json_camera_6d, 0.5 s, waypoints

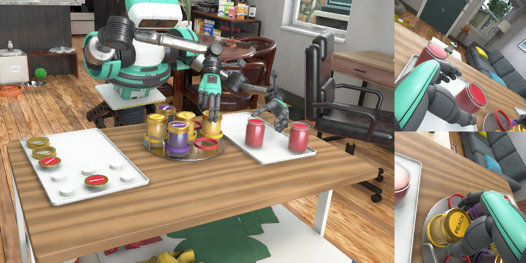R 54 -60 1430, -8 93 36, -2 36 -93, 79, tips 15 0 124, 24 94 125, 7 94 125, -10 41 65, -22 39 59. L 243 -46 1457, -72 44 -54, -69 -30 66, 83, tips 15 2 125, 21 -95 126, 4 -96 125, -13 -96 121, -28 -97 106. Base. Camera 580, 6 -93 -37
{"right": {"position": [0.054, -0.060, 1.430], "rotation": [0.996, 0.085, 0.008, -0.023, 0.358, -0.933], "gripper": 0.079, "thumb": [0.015, 0.000, 0.124], "index": [0.024, 0.094, 0.125], "middle": [0.007, 0.094, 0.125], "ring": [-0.010, 0.041, 0.065], "little": [-0.022, 0.039, 0.059]}, "left": {"position": [0.243, -0.046, 1.457], "rotation": [-0.126, -0.848, -0.515, -0.687, -0.300, 0.662], "gripper": 0.083, "thumb": [0.015, 0.002, 0.125], "index": [0.021, -0.095, 0.126], "middle": [0.004, -0.096, 0.125], "ring": [-0.013, -0.096, 0.121], "little": [-0.028, -0.097, 0.106]}, "base": [0.000, 0.000, 0.000]}

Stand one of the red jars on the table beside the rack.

{"right": {"position": [0.051, -0.073, 1.421], "rotation": [0.996, 0.085, 0.008, -0.023, 0.358, -0.934], "gripper": 0.073, "thumb": [0.015, 0.004, 0.125], "index": [0.024, 0.091, 0.125], "middle": [0.006, 0.091, 0.125], "ring": [-0.010, 0.041, 0.066], "little": [-0.021, 0.039, 0.059]}, "left": {"position": [0.232, -0.034, 1.451], "rotation": [-0.123, -0.847, -0.518, -0.689, -0.302, 0.659], "gripper": 0.083, "thumb": [0.015, 0.002, 0.125], "index": [0.021, -0.096, 0.126], "middle": [0.004, -0.096, 0.125], "ring": [-0.013, -0.096, 0.121], "little": [-0.027, -0.097, 0.106]}, "base": [0.000, 0.000, 0.000]}
